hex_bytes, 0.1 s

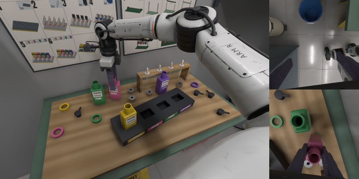R -105 397 482, 0 100 0, 11 0 99, 39. L -400 409 -122, 0 100 0, 85 0 53, 128. Base. Head -32 42. Camera 507, 0 67 75, 100 0 0

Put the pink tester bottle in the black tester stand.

7C97DA7858008007A0CF8800800800800800800000800800800800800
